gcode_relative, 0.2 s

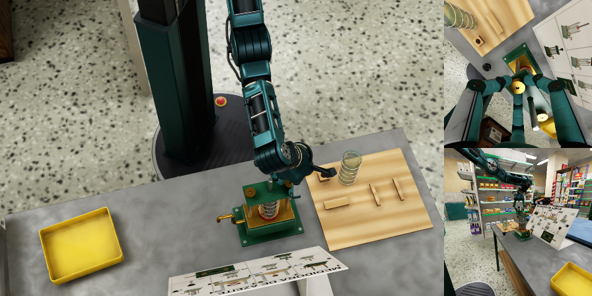R 414 -377 223, 0 0 -100, -42 -91 0, 26, tips 0 -21 152, 18 11 152, -19 11 152. Base. Camera 599 -1050 1668, -23 42 -88, 90 42 -4

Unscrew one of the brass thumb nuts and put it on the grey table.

G91 G1 X0.3 Y0.2 Z0.2 A-0.1 B0.1 C-20.0 S30.0
M100 (thumb) 0.0 -2.2 0.0
M100 (index) 1.5 0.3 0.1
M100 (middle) -1.6 0.4 0.1
